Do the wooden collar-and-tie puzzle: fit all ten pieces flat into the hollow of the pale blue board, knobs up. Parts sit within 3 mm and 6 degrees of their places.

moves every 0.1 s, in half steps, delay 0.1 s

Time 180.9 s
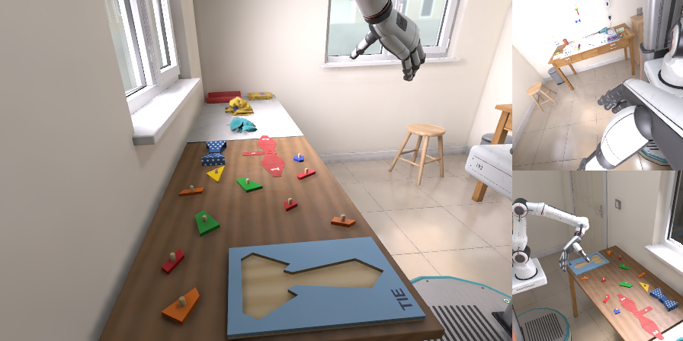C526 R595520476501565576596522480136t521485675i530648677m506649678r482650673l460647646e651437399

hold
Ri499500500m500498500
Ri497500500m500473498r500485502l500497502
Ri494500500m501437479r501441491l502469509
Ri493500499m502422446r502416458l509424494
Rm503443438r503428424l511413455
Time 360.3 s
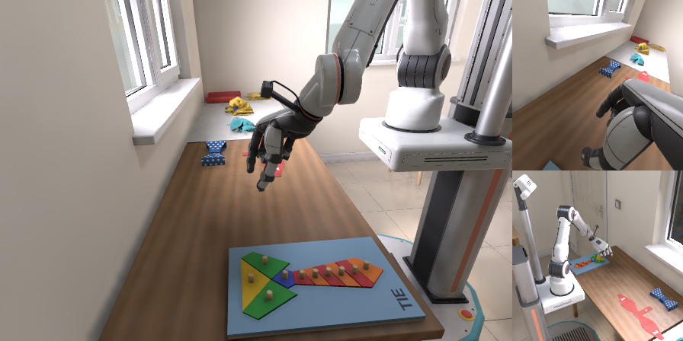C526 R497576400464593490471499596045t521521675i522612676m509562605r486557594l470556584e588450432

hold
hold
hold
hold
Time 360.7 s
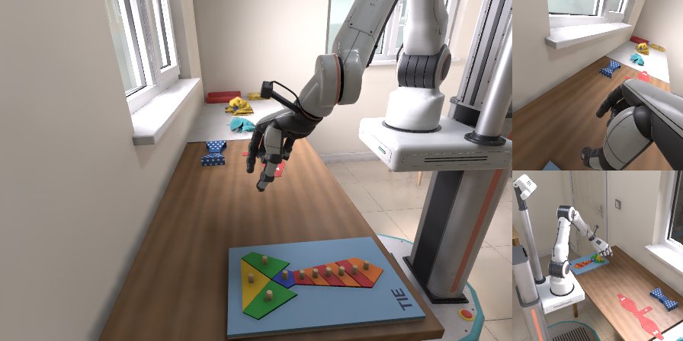C526 R497576400464593490471499596045t521521675i522612676m509562605r486557594l470556584e588450432

hold
hold
hold
hold
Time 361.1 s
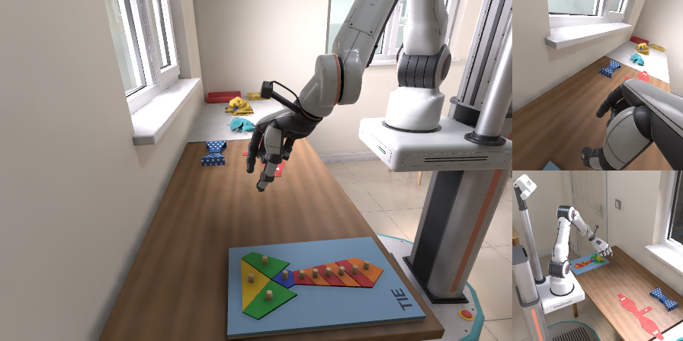C526 R497576400464593490471499596045t521521675i522612676m509562605r486557594l470556584e588450432

done
